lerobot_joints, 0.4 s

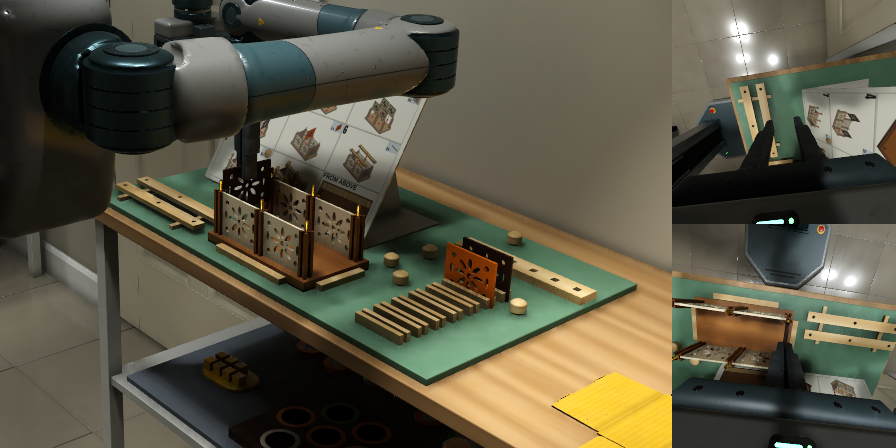R joints 90 10 -90 110 -90 91 -79, 474 54 125, 0 -1 -100, 1 100 -1, 3. L joints 96 53 -90 120 95 -92 -23, 518 265 166, 0 0 -100, 100 -1 0, 38. Torso joints 668. Camera -596 -1293 747, 64 67 -38, 74 -67 5
{"right_j1.pos": 90.3, "right_j2.pos": 10.1, "right_j3.pos": -89.9, "right_j4.pos": 110.4, "right_j5.pos": -89.8, "right_j6.pos": 90.5, "right_j7.pos": -79.3, "right_grip.pos": 2, "left_j1.pos": 95.8, "left_j2.pos": 52.7, "left_j3.pos": -90.1, "left_j4.pos": 120.0, "left_j5.pos": 95.1, "left_j6.pos": -92.2, "left_j7.pos": -23.0, "left_grip.pos": 30, "t1.pos": 667.8}

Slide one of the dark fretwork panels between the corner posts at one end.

{"right_j1.pos": 87.4, "right_j2.pos": 10.0, "right_j3.pos": -92.3, "right_j4.pos": 110.2, "right_j5.pos": -93.6, "right_j6.pos": 88.7, "right_j7.pos": -79.3, "right_grip.pos": 0, "left_j1.pos": 95.8, "left_j2.pos": 52.8, "left_j3.pos": -90.1, "left_j4.pos": 120.1, "left_j5.pos": 95.1, "left_j6.pos": -92.2, "left_j7.pos": -23.0, "left_grip.pos": 30, "t1.pos": 667.8}
